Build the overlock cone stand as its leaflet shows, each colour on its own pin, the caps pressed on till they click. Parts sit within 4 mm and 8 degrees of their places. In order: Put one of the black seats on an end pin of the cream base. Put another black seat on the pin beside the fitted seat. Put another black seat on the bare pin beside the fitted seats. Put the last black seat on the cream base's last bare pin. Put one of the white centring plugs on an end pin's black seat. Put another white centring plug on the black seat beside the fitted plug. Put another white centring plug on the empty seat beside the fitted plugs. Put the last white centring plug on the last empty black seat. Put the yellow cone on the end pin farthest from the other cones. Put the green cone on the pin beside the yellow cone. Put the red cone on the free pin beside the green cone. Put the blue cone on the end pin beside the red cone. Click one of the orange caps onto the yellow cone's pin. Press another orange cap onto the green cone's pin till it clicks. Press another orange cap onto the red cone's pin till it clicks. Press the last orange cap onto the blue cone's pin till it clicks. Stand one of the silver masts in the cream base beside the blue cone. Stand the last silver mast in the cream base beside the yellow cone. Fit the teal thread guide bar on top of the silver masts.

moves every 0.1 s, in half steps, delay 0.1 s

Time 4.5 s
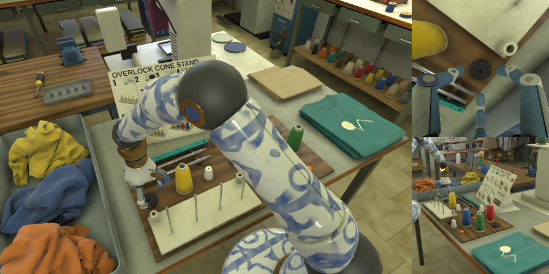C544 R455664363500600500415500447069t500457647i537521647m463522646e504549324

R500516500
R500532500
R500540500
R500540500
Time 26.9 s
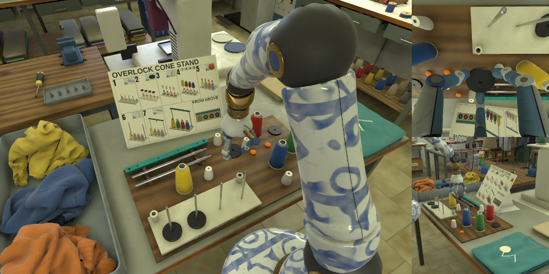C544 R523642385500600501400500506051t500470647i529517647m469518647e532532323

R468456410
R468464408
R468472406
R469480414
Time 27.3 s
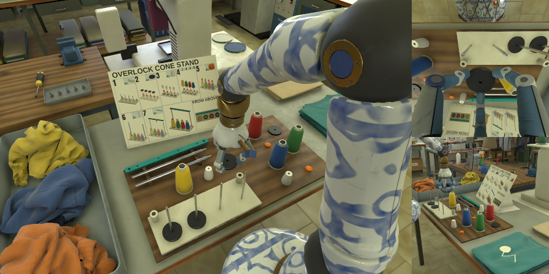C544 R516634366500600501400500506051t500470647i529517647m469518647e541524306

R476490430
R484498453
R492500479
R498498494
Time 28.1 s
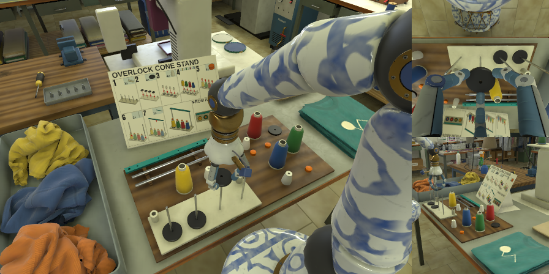C544 R512632353500600500400500506051t500470647i529517647m469518647e549522298

R502508498
R504518496
R502522496
R502522498
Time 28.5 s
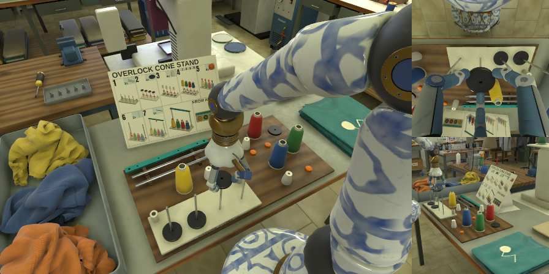C544 R512634352500600500400500506051t500470647i529517647m469518647e548522299

R500526500
R500534500
R500558500
R500582500
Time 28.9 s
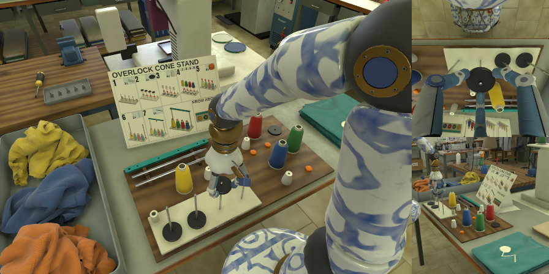C544 R512641352500600500400500506051t500470647i529517647m469518647e544523301

R500586500
R502576498502500502500
R502554498
R502534498
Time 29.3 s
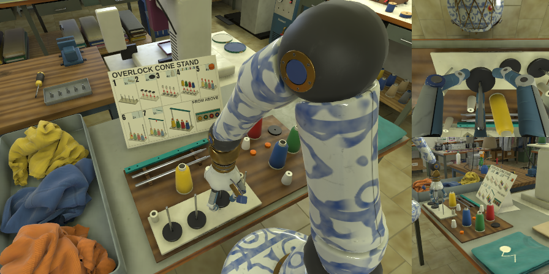C544 R512659352500600500400500506051t500470647i529517647m468518647e532527311

R502516500
hold
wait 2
Rt500503499i496498499m504497499
Rt500501500i499500500m501500500
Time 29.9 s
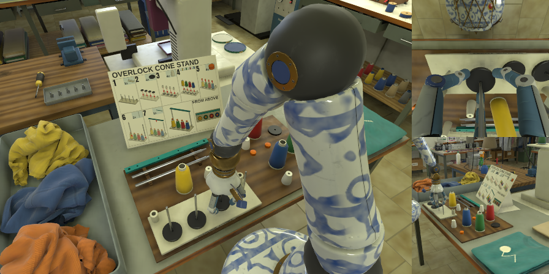C544 R512662352499600500400499506051t500470647i529517647m468519647e529529314

Rt500499500i501500500m499500500
Rt500498500i502500500m499501500
Rt500497500i502501500m498501500
Rt500497500i502501500m498501500
Rt500490500i507504500m493504500
Rm495503500
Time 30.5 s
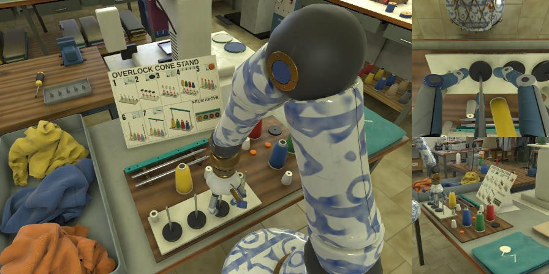C544 R512662352499600500400499506057t500466647i531518647m466520647e530529314

Rt500493500m497501500
Rm501499500
R500484500
R498458500
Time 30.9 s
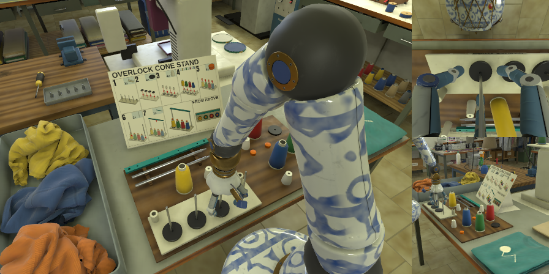C544 R512662352499600500400499506070t500458647i537522647m461522647e530529314

R500430500
R500408500
R504398506
R513396517500496498500
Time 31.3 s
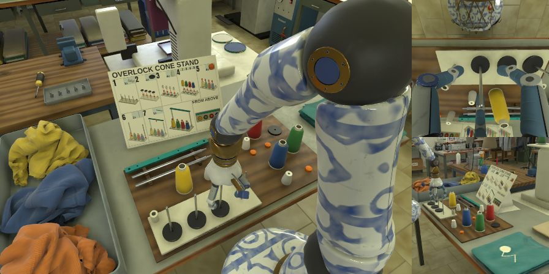C544 R512648352499600501400499506070t500457647i537522647m463522647e539524305

R525414540498492498500
R541440565498490498500
R555468582498488498500
R560488589500486500500
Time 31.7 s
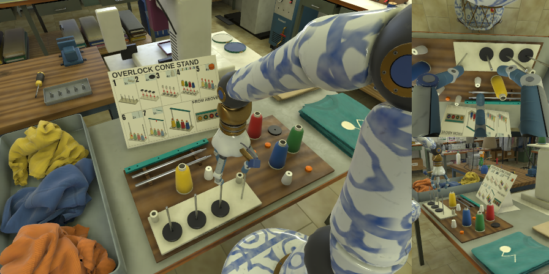C544 R518630360499600500400499501070t500457647i537522647m463521647e548522300

R562498591500486500500
R564502591502484498500e465518557
R562502589502484498500
R562502591502486500500
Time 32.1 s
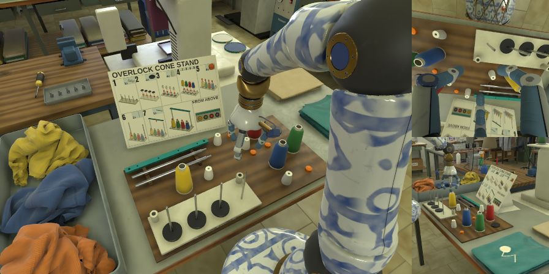C544 R530628379499600499400499490070t500457647i537522647m463521647e542525310

R564504593502486500500
R564508591502486500500
R562514589502486500500
R560520589502486500500
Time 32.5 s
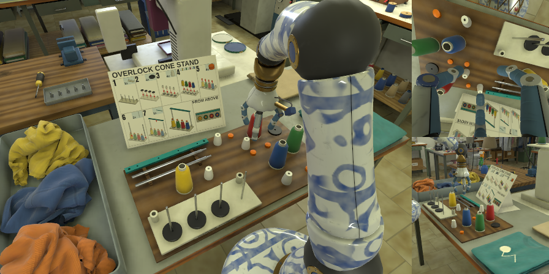C544 R543629399499600499402499479070t500457647i537522647m463521647e538532326

R560526589502486500500
R559532587502486500500
R559538585502486500500e520564577
R555546582502486500500
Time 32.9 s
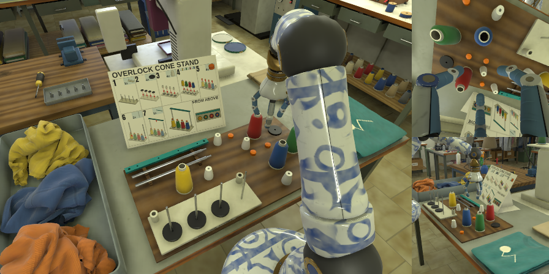C544 R556634418500600499405499469070t500457647i537522647m463521647e541543344

R553552580504486500500
R553556578504488500500
R550564570502490500500
R541580561502490500500
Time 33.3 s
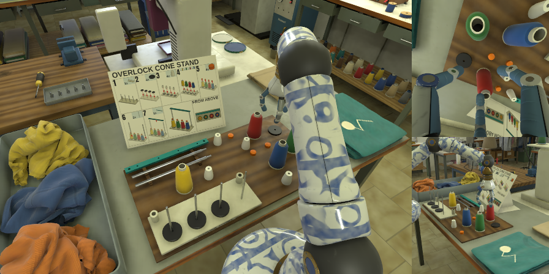C544 R567644435500600499408500460070t500457647i537522647m463521647e548559360

R528584544
R514576523504496500500
R505554510
R500526504
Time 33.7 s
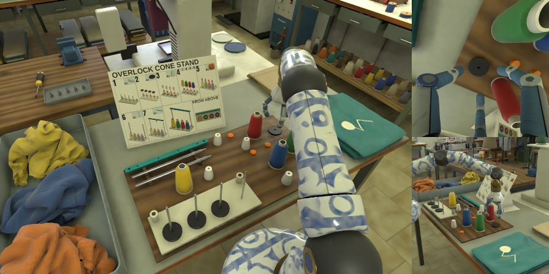C544 R574661444500600499411500455070t500457647i537522647m463521647e555576369

hold
hold
hold
hold
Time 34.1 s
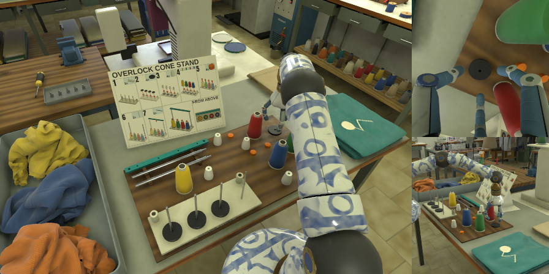C544 R574664445500600500411500455070t500457647i537522647m463521647e555578369

hold
R498498500
hold
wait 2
R502516498
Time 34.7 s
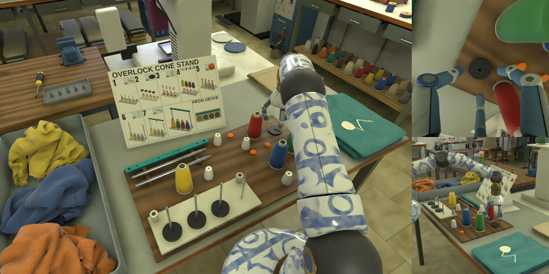C544 R574664445500600500411500455070t500457647i537522647m463521647e555578369

R504534498
R504542498
R502542500
R500532500
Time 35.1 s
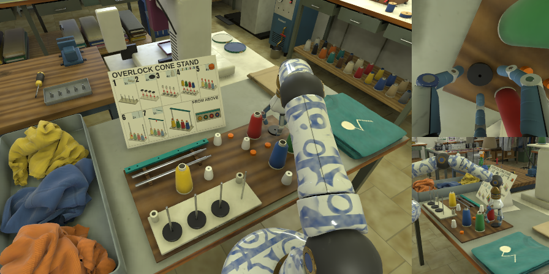C544 R574671445500600500411500455070t500457647i537522647m463521647e555580370

R500522500
R500510500
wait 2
Rt500506500i495497500m505497500
Rt500512500i490494500m510494500
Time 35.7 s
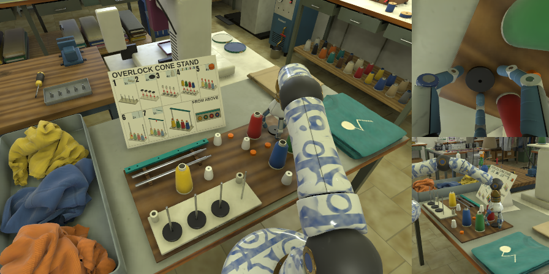C544 R574675445500600500411500455070t500457647i537522647m463522647e556583371

Rt500512500i489494500
Rt500513500i489494500m511494500
Rt500506500i489493500m511494500
Rt500502498i495497498m504497498
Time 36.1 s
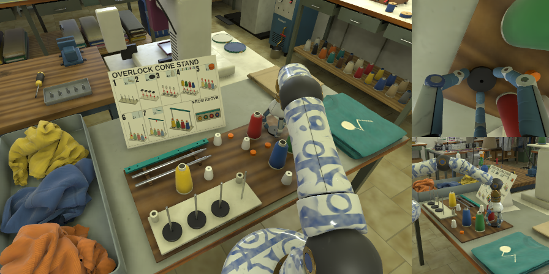C544 R574674445500600500411500455052t500469647i530518647m469518647e556583371

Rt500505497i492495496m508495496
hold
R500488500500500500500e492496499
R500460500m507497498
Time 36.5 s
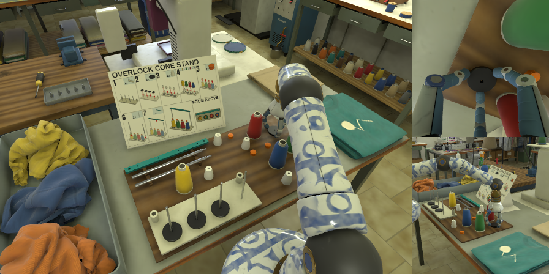C544 R574675445500600500411500455050t500469646i530517647m470517646e556583371

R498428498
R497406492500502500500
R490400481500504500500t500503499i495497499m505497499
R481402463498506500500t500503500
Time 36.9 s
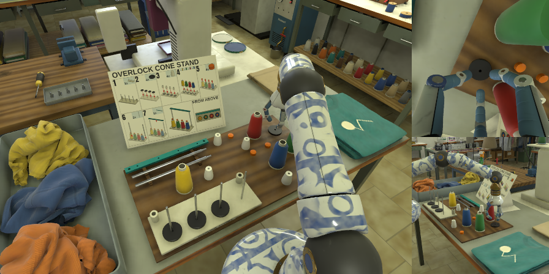C544 R574661444500600500411500455038t500474645i523513644m476515645e554575368

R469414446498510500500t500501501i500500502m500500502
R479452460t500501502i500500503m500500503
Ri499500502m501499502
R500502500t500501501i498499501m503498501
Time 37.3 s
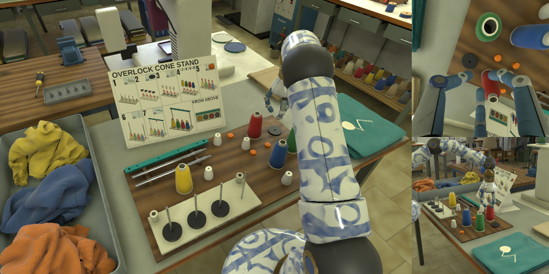C544 R569645435500600501408500460035t500476646i522513646m477514646e550559360

Rt500503499i496498498m504498498
Rt500501500i499499500m502499500
R502500502t500495500i503502500m497502500
R505504510500498500500t500489501i509505501m491505501
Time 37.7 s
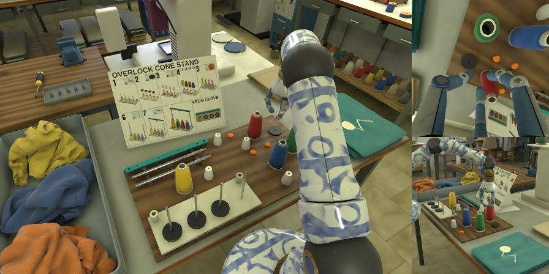C544 R569645435500600500408500460029t500478646i519511646m480512646e550559360

R510518519500496500500t500485500i513508500m487507500
R516554529500494500500t500484500i514508500m486508500
R519584533500494500500
R517584531502496500500i506503500
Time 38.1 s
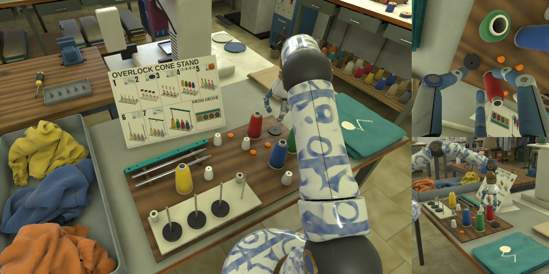C544 R571650439500600499409500458057t500463647i531518647m469518647e552565364

R514564523502496500500
R507534511
R502510504
hold
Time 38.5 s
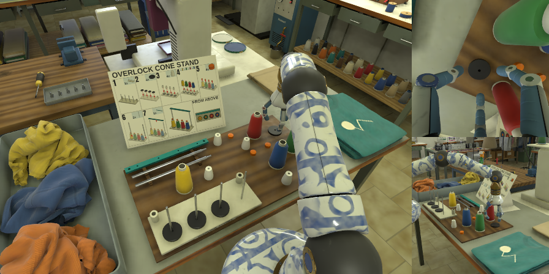C544 R574664444500600499411500455069t500457647i537521647m463521647e555577369

hold
R502516500
R502534500
R500544500
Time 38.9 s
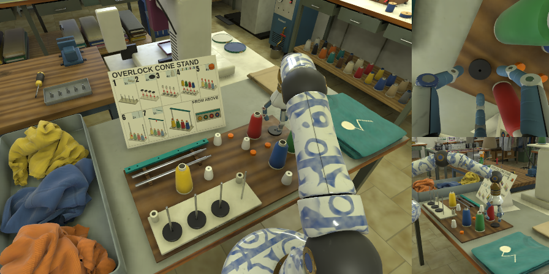C544 R574665444500600500411500455069t500457647i537521647m463521647e555577369

R500542500
R500532498
R500520500
R500510500
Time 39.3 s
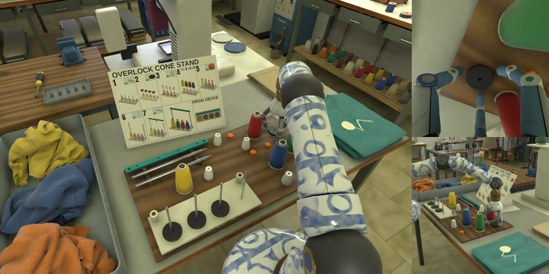C544 R574673444500600500411500455069t500457647i537521647m463521647e556582371

hold
hold
Rt500506500i495497500m505497500
Rt500511500i490495500m510494500
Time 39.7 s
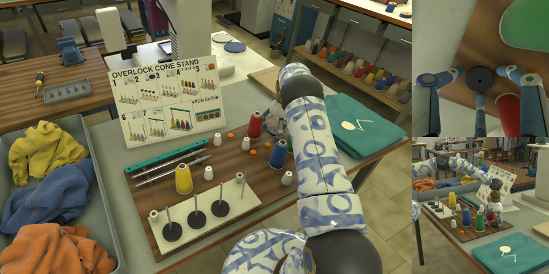C544 R574675444500600500411500455069t500457647i537521647m463521646e556582371

Rt500512500i490494500m510494500
Rt500513500i489494500m510494500
Rt500506500m505497500
Rt500503498i496497498m505496498
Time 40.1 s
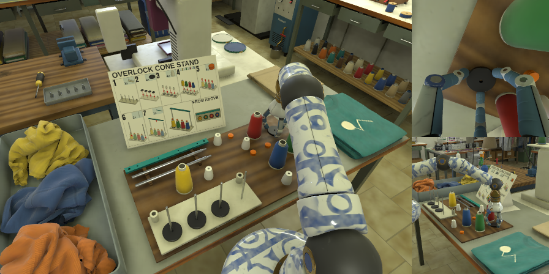C544 R574674444500600500411500455051t500468648i529517647m469518647e556582371

Rt500505497i493495496m509494496
hold
R500486500i494497498m508496498
R500460500m507496498
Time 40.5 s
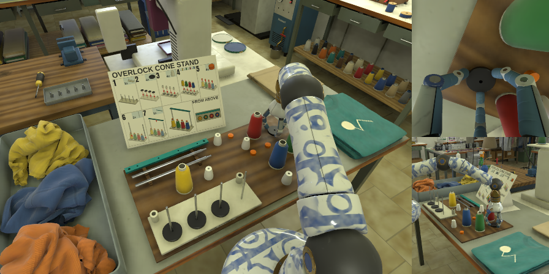C544 R574675444500600500411500455050t500467647i528516646m470517646e556582371

R498430498
R498406494500502500500e488450481
R490398481500504500500
R479402464500506500500
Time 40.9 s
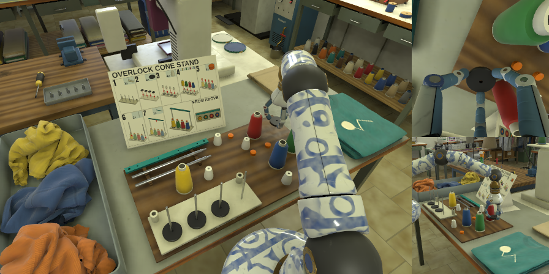C544 R574659443500600501410500456051t500468646i529516646m470518646e555575368

R467412445498510500500
R460428429498512500500
R455444419498514500500
R451454412498516500500
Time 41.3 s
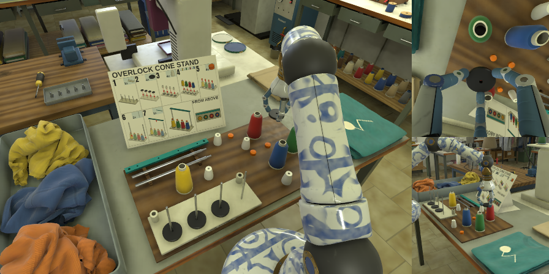C544 R567642431500600501407500463051t500468646i528516646m470518646e549556357

R450462410498516500500
R448468408498518500500e467438422
R446476406496518500500i493498498m507495498
R446482406496518500500
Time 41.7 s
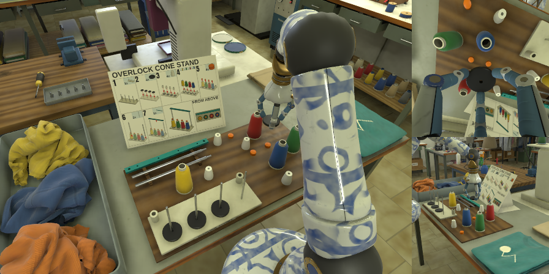C544 R556634411500600502403500475051t500468646i528516646m470518646e542539340

R446488404498518500500
R446492402498518500500
R446496404496516498500
R446498406496516498500
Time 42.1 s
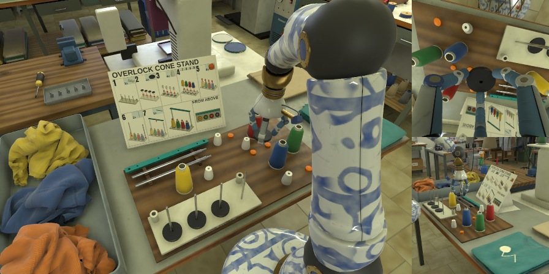C544 R545632391500600501401500487051t500468646i528517646m470517646e541529322

R446498404498518500500
R446498402498518500500
R451500412498516500500
R458500427498514500500
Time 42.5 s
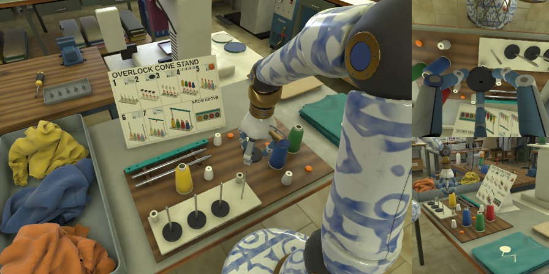C544 R534632371500600501400500500051t500468646i528517646m470517646e546524306

R472500450498510500500
R488500479
hold
R500500500
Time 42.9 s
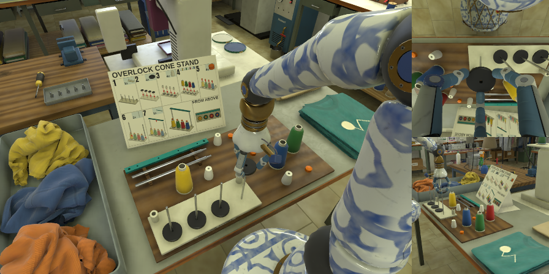C544 R529632362500600501400500506051t500468646i528517646m470517646e551522299

hold
R502504498
R504514498498500502500
R504520498
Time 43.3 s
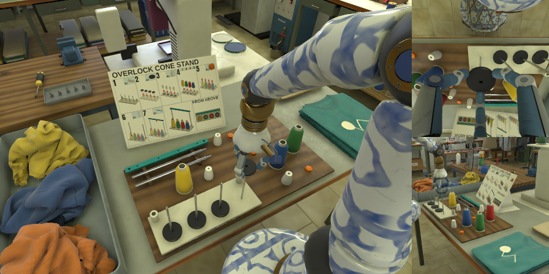C544 R530633362500600500400500506051t500468646i528517646m470517646e551522299

R502522500
R500524500
R500528500
R500546500
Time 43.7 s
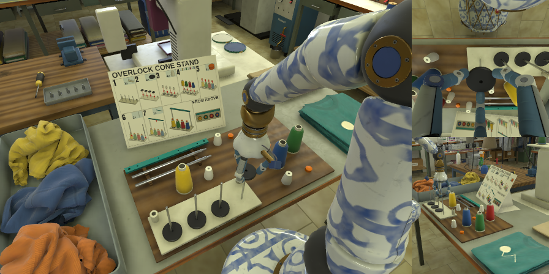C544 R530638362499600499400500506051t500468646i528517646m470517646e548523302

R500572500
R500586500
R500584498
R502566498
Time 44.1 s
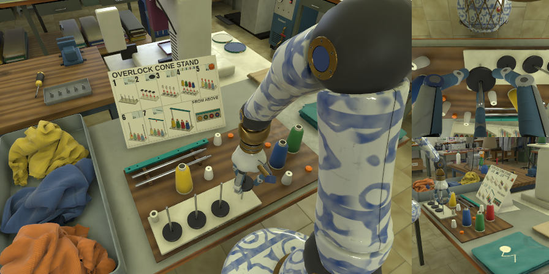C544 R530653362500600499400500506051t500468646i528517646m470517646e540526311

R502544500
R500522498e485510515
R500508498
Ri494497498m508497498
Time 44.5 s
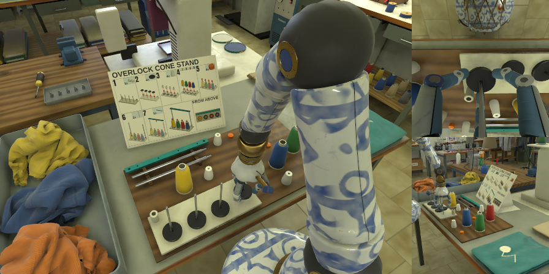C544 R530662362500600499400500506051t500468646i528517646m469517646e534530319

hold
hold
Rt500502499i497498499m504498499
Rt500499500i499500500m500499500
Ri501501500m499500500
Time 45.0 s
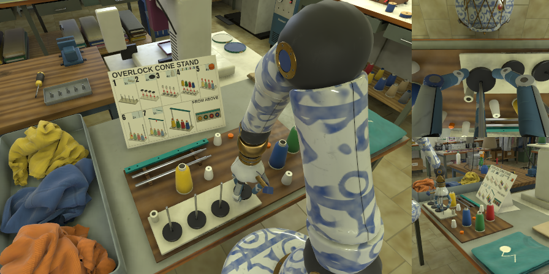C544 R530662362499600499400499506051t500468646i528517646m469518646e534530319

Rt500498500i501501500m499501500
Rt500498500i502501500m498501500
Rt500497500i503501500m498501500
Rt500493500i506503500m495503500
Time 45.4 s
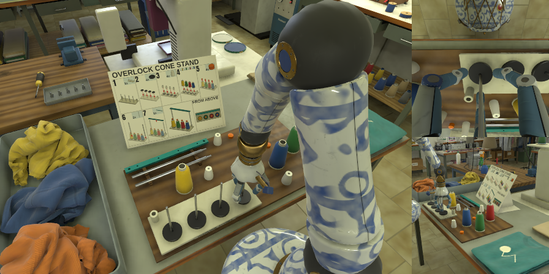C544 R530662361499600499400499506056t500465646i529518646m467519647e534530319

Ri506503500m497502500
hold
Rt500498500
R500486500
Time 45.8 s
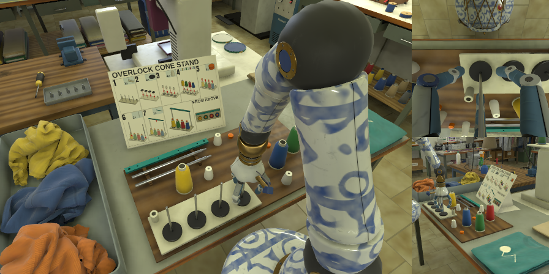C544 R530662361499600499400499506066t500459646i535521646m464521647e534530319

R500462500
R500434500
R500410502
R493402509500500500500
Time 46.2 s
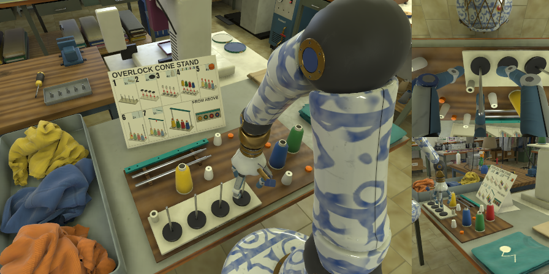C544 R530651362499600500400499506067t500458646i536521646m464521647e538527313

R482404520
R465436535
R446486553
R435530564500500498500
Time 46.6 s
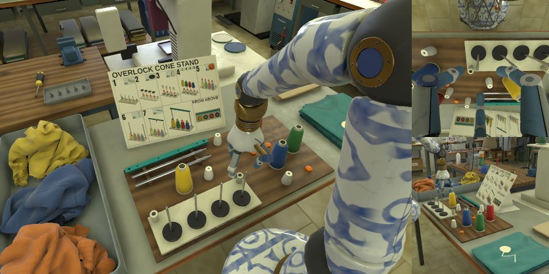C544 R525635367499600500400499506067t500458646i536521646m464521647e546523304

R435554564
R441564557
R444570555
R448566550
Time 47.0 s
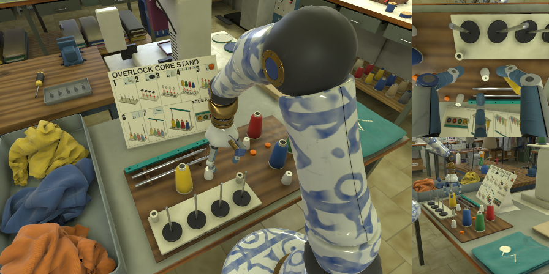C544 R511646380501600499400501506067t500458646i536521646m464521647e530531318

R459556542e454544546
R472538526
R487518511
hold
